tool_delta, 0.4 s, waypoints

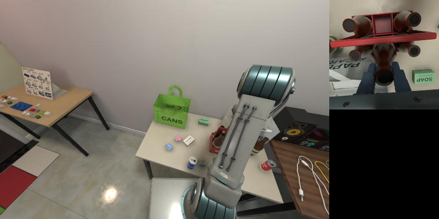R 463 558 458, -2 100 -6, -95 0 30, 27. Base. Head 1 44. Camera 1528, 0 69 72, 100 0 0

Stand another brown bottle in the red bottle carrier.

R501501523500499500487
